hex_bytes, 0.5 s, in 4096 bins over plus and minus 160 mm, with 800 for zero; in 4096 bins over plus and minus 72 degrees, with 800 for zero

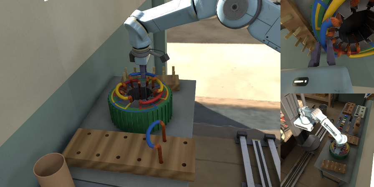R -20 419 782, 1 100 8, -24 8 -97, 17. Base. Camera 561, -4 55 84, 100 8 0

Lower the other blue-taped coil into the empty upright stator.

8088237387FF8007EDA6E800800800
